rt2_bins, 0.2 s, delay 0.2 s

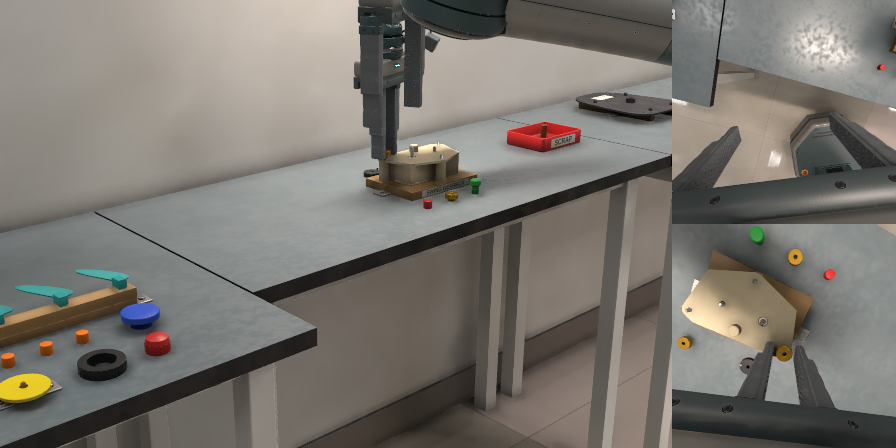R 718 -80 73, 0 0 -100, 13 99 0, 30. L 559 259 229, 0 0 -100, 0 -100 0, 128. Camera 91 1384 491, 42 -85 -33, -90 -44 -1

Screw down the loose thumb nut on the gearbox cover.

0 128 128 128 128 128 89 255 128 128 128 128 128 128 0
